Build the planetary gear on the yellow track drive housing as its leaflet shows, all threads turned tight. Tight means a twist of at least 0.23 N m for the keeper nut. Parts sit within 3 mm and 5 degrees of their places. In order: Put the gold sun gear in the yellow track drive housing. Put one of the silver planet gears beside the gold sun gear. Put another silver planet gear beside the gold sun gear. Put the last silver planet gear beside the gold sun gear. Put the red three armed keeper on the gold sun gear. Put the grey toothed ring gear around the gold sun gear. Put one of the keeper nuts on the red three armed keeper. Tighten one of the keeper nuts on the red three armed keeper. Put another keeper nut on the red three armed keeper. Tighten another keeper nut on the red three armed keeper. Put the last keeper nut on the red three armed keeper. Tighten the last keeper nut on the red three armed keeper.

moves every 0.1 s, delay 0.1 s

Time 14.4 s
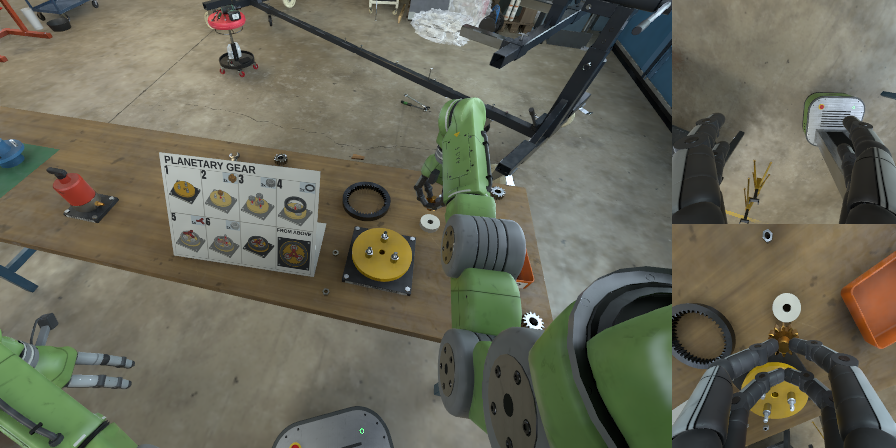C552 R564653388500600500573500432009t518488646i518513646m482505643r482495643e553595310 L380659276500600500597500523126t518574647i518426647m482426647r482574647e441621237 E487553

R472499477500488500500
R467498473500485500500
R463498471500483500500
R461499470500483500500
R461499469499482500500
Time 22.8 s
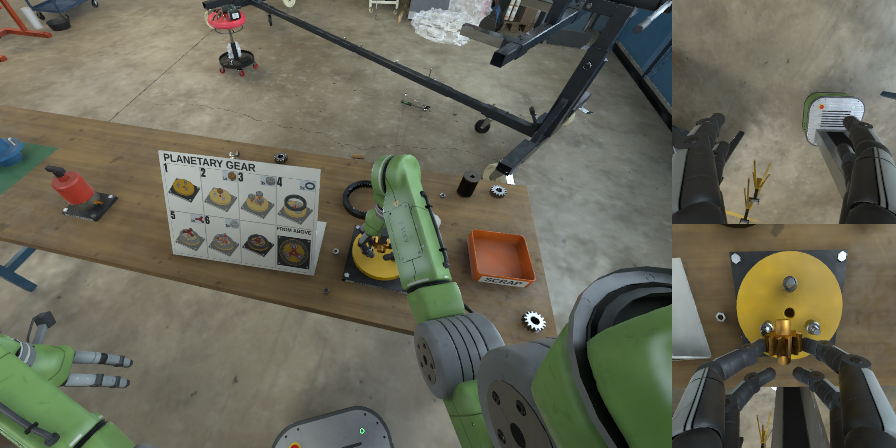C552 R527660350500600501598500478033t518476647i518524647m482517645r482483644e542609275 L380657276500600500597500523126t518574647i518426647m482426647r482574647e441620237 E487553

R502508480t500512496i500482494m500491497r500509497
R501514488t500510497i500484495m500495499r500505499
R501517495t500508498i500486496m500501501r500499501
R501514499t500506498i500489497m500506502r500494502
R501509499t500504499i500492498m500507502r500492502
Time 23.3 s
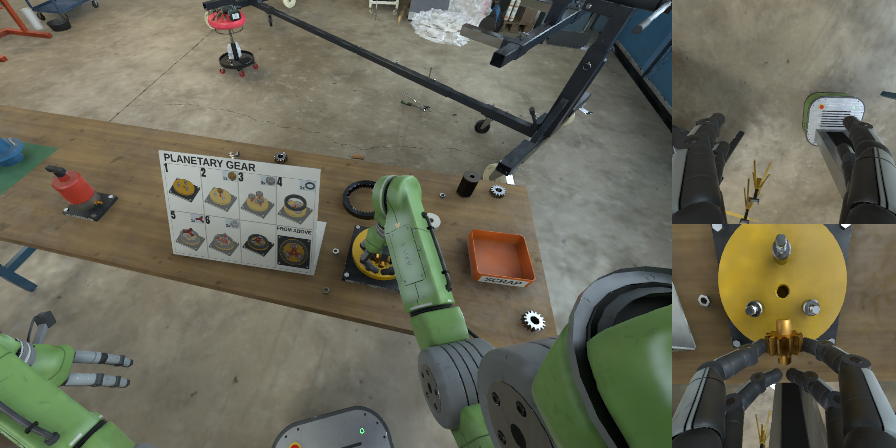C552 R528667345500600500598500478033t518476647i518525647m482511643r482489643e542613270 L380658276500600500597500523126t518574647i518426647m482426647r482574647e441620237 E487553

R500504499t500504499i500493498m500508502r500492502
R500502499t500504499i500494498
R501500499t500507498i500490497m500499500r500501500
Rt500509497i500486496m500494498r500506498
Rt500511496i500484495m500491497r500509497
